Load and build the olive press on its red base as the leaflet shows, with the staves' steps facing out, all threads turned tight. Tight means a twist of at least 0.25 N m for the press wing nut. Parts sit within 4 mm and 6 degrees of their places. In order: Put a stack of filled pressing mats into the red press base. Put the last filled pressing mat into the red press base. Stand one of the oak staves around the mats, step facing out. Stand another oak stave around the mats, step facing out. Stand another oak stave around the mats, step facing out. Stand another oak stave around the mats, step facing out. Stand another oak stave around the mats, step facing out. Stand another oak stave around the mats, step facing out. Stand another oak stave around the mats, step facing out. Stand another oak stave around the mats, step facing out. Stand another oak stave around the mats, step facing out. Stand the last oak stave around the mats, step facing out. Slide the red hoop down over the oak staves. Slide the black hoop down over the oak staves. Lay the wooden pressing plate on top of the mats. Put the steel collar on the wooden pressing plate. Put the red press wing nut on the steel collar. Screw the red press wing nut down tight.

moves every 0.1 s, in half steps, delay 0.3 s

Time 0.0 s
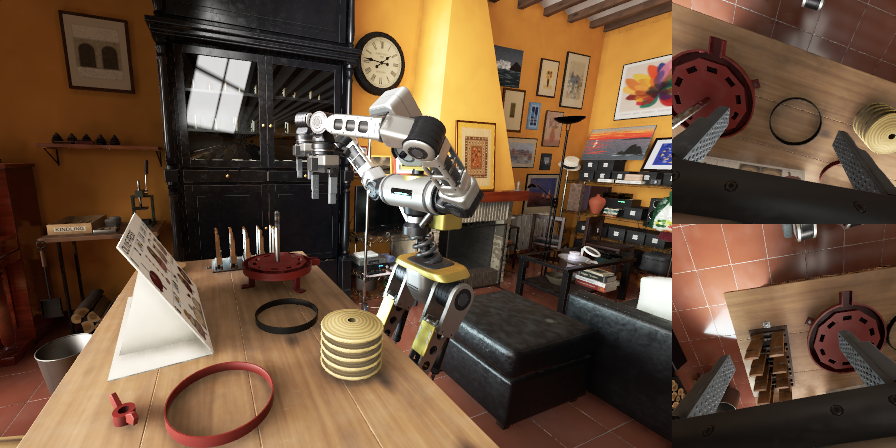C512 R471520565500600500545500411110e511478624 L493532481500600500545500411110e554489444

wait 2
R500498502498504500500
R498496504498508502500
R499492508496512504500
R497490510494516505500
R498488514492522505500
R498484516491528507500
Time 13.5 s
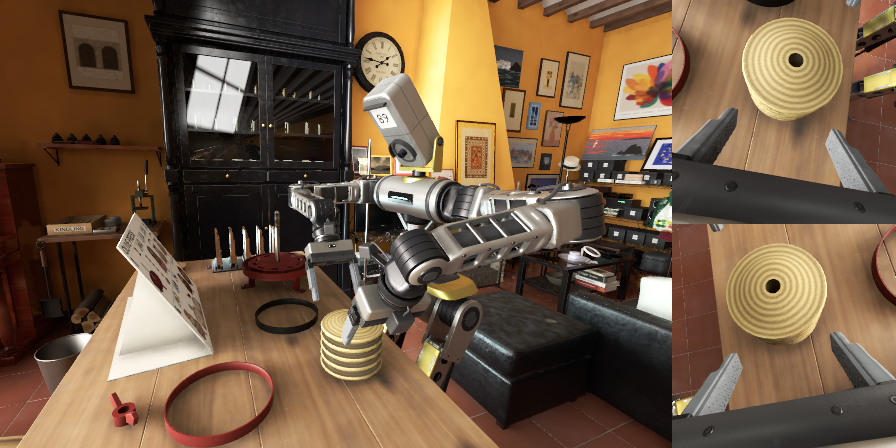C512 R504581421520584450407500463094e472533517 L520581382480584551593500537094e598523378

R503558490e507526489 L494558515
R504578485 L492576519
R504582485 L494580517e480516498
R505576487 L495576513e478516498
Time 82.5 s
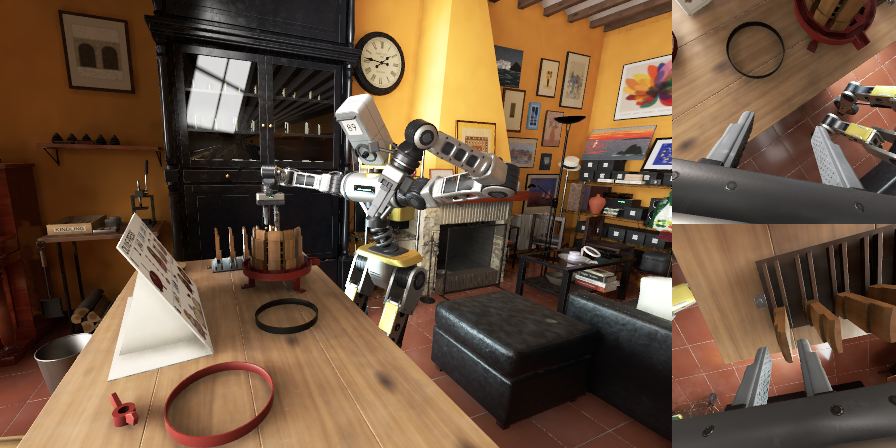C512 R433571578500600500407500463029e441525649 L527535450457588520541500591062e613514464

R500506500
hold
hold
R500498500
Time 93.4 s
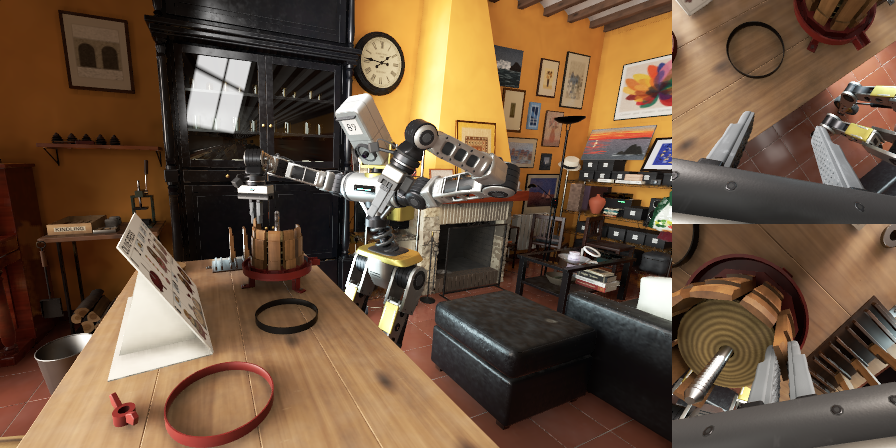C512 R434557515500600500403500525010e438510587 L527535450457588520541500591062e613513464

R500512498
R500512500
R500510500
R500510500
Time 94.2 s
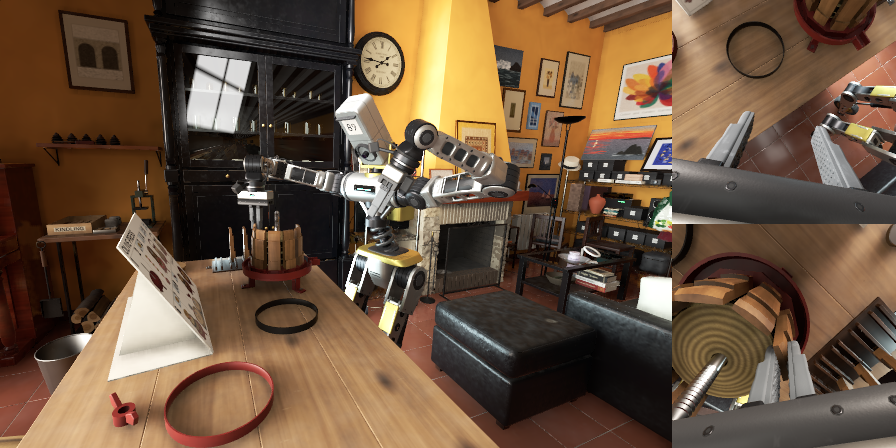C512 R434562516500600500403500525010e437512588 L527535450457588520541500591062e613513464

R500502500
hold
hold
R500502500500500500516
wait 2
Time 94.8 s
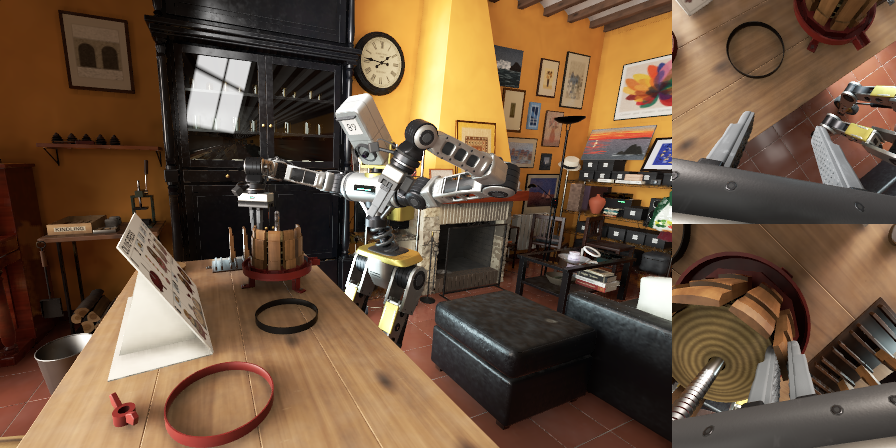C512 R434563516500600500403500525010e437513588 L527535450457588520541500591062e613513464

hold
R500490500
R498474502
R498460514500496500500
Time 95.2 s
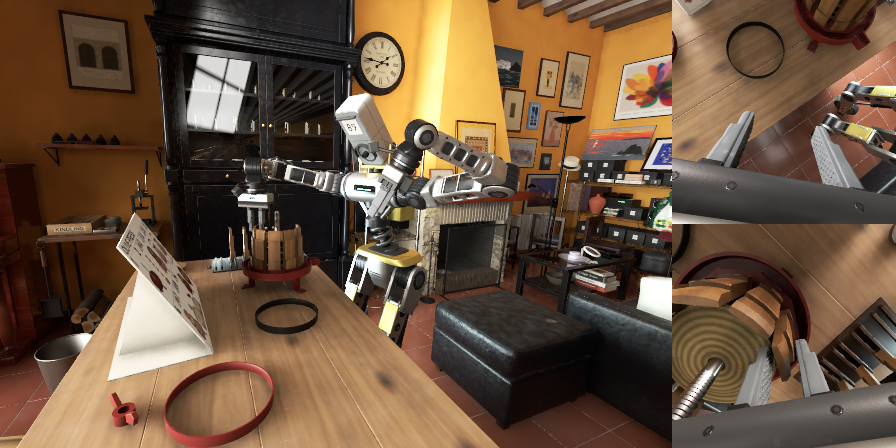C512 R434564516500600500403500525026e437513588 L527536450457588520541500591062e613513464

R492454541500488500503
R484458570500480500500
R476470595502472500500
R476484609502468500500
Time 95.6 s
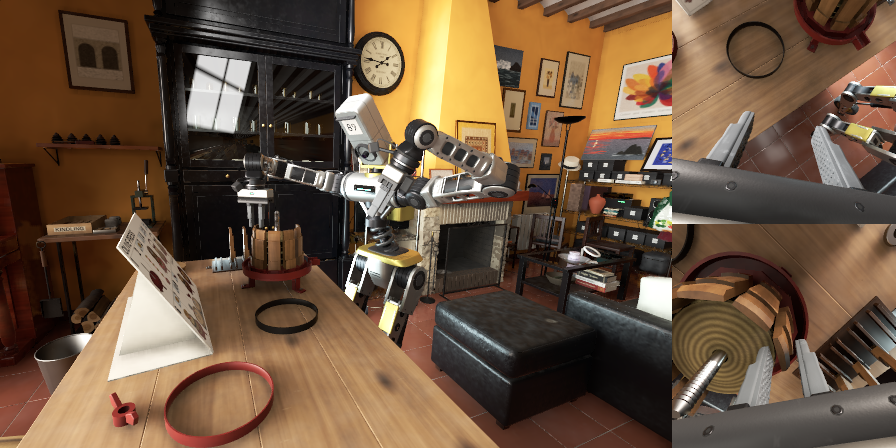C512 R434559517500600500403500524026e437511589 L527536450457588520541500591062e613513464

R475500615500466500500
R475518615500464500500
R476538609502464500500
R477550601502466500500e513530597
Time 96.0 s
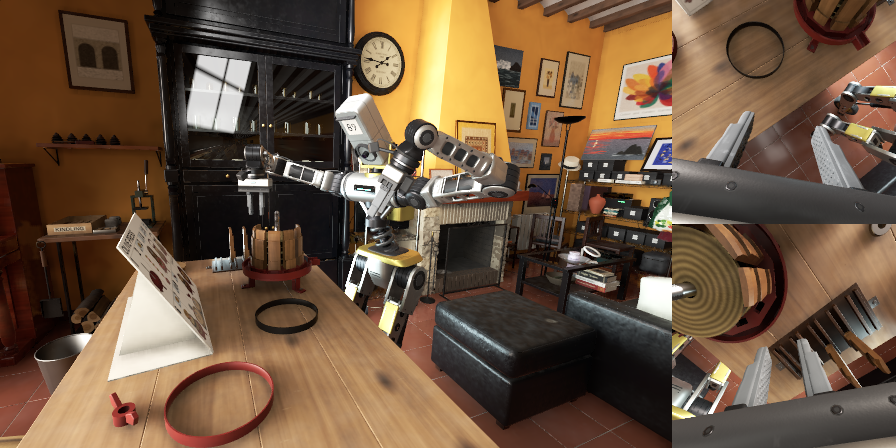C512 R430552533500600500400500507029e434510607 L527535450457588520541500591062e613513464

R478554595502470498500
R483548580500474500500
R488536558500480500500
R492522533502488500500
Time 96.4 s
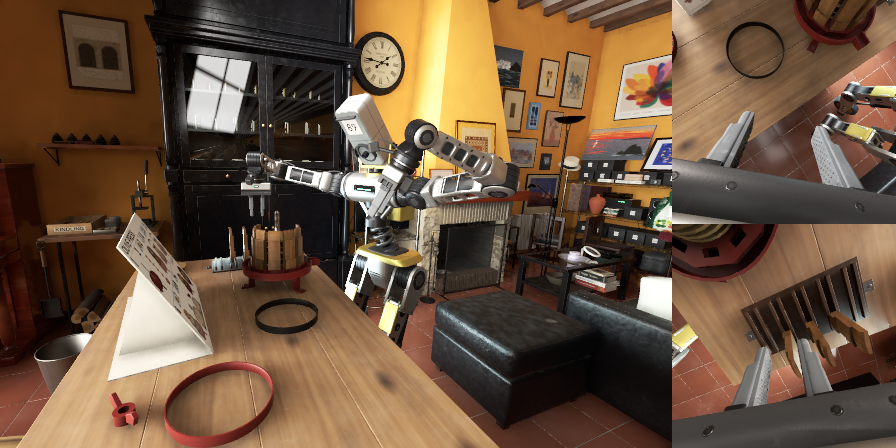C512 R424559560500600500403499478029e435516630 L527536450457588520541500591062e613514464

hold
R500502502
hold
hold
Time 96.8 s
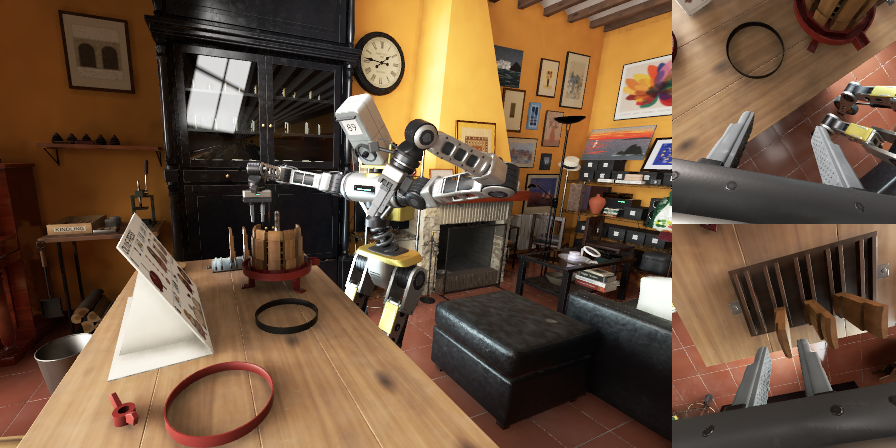C512 R420567573500600500407500463029e438521643 L527535450457588520541500591062e613514464

hold
R498512500
R498524500
R500536500
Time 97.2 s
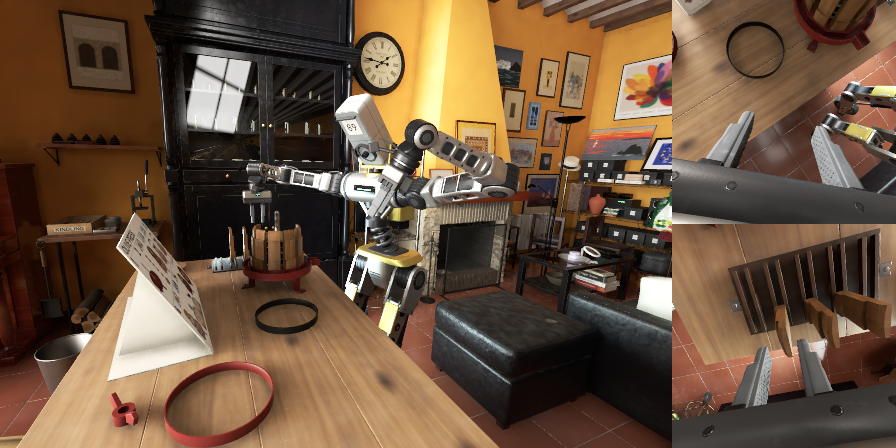C512 R421568573500600500407500463029e438521643 L527535450457588520541500591062e613514464

R500542498
R500534500
R500518500500500500471
R500506500
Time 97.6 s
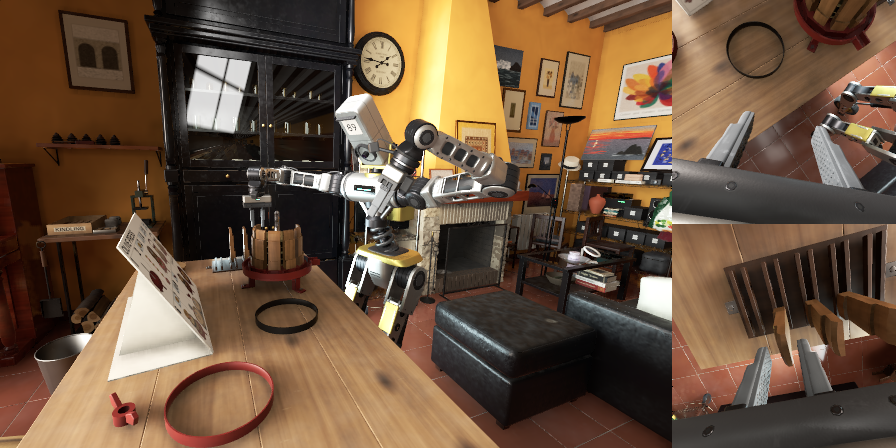C512 R420573573500600500407500463029e438523643 L527535450457588520541500591062e613514464

hold
hold
R500498500
R500480500
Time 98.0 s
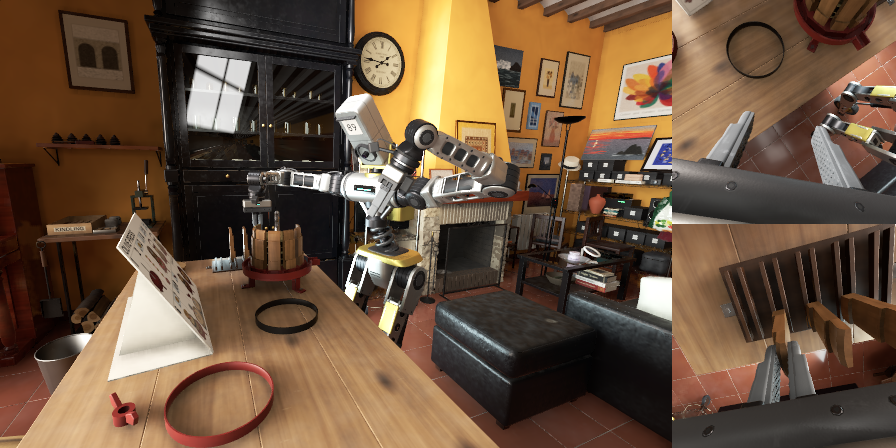C512 R420577573500600500407500463010e438524643 L527535450457588520541500591062e613513464

R504458496500498500500
R521440475500490500500
R541430451500482500500
R563434429500472500500e483460439
R577444415500466500500e483456423
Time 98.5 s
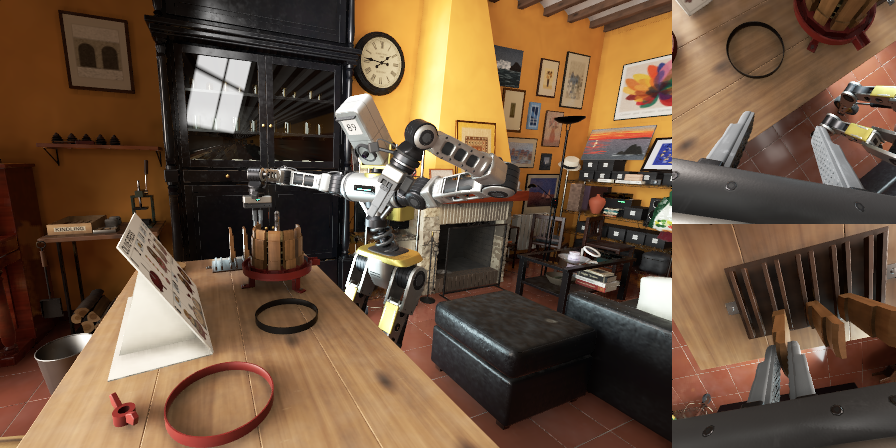C512 R421571573500600500408500462010e438523643 L527535450457588520541500591062e613514464

R584456408500464500500e486462409
R586464404500462498500e491466400
R586478402500462498500
R586488402498464500500
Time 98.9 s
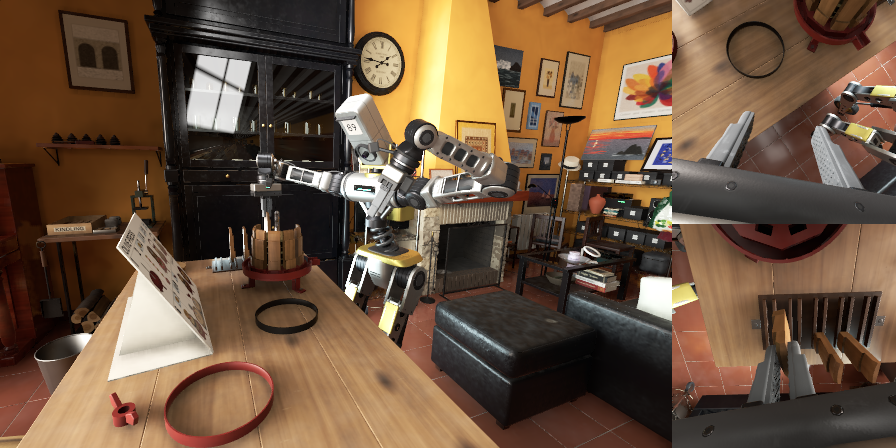C512 R436557557499600500418500442010e435515630 L527536450457588520541500591062e613514464

R579496411498468500500
R566502426498474500500
R541514453500484498500
R520524478500492498500
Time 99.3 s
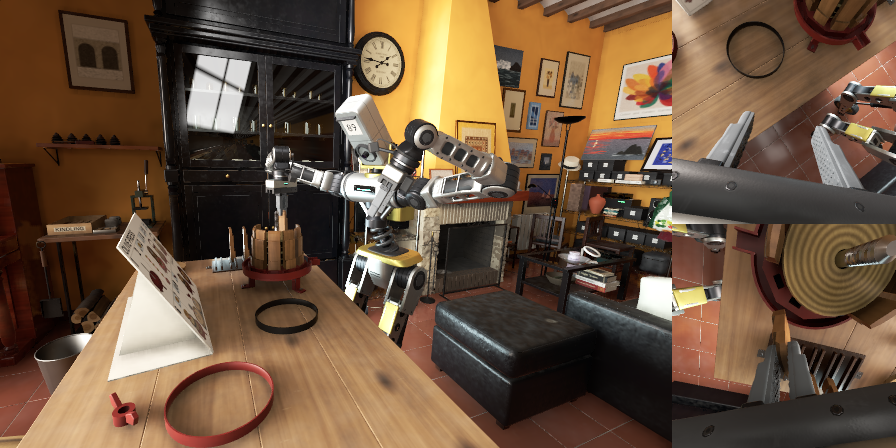C512 R455553536500600500437500422010e434509607 L527535450457588520541500591062e613514464

R505518493
hold
hold
R498500500
